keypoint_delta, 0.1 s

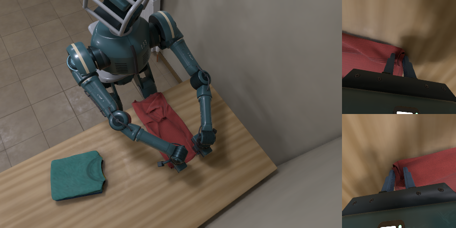R 117 1195 290, -1 100 3, -55 -4 83, 24. L 242 1195 368, -3 100 3, 55 4 -84, 22. Base. Camera 2010, 7 90 43, 100 -8 0

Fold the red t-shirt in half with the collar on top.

R498504501498500504503500497 L499504502498500504502500496 B500500500
